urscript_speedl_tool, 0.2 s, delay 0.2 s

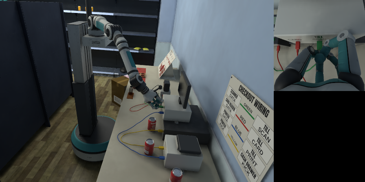R 190 629 987, 68 73 -2, -64 58 -50, 17, tips 0 16 120, 19 -10 106, 5 10 134, 13 -18 89, -8 0 134. Base. Camera 760, 2 46 89, 100 -5 0

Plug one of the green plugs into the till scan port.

speedl(in_tool([0.005, -0.006, 0.003, 0.00, 0.00, 0.00]), a=5)
rq_move(251)
set_thumb([0.000, 0.000, 0.000])
set_index([0.000, 0.000, 0.000])
set_middle([0.000, 0.000, 0.000])
set_ring([0.000, 0.000, 0.000])
set_little([0.000, 0.000, 0.000])
set_base([0.000, 0.000, 0.00])
